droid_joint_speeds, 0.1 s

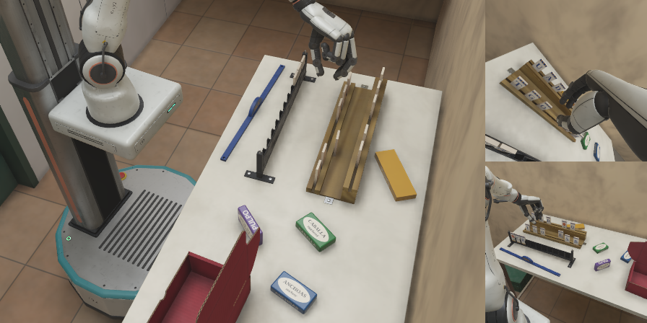R joints -41 17 101 -68 55 45, 615 298 175, 12 -32 -94, 99 14 8, 28, tips 21 42 177, 34 91 178, 9 91 178, -14 57 93, -31 56 84. Torso joints 503. Base. Camera 933 -836 1118, -31 58 -75, 89 45 -2

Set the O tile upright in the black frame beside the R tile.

[0.13, 0.41, -0.16, -0.15, -0.28, 0.30, 0.80, 0.000, 0.000, 0.000, 0.000, 0.000, 0.000, 0.000, 0.000, 0.000, 0.000, 0.000, 0.000, 0.000, 0.000, 0.000, 0.000, 0.000, 0.000, 0.00]
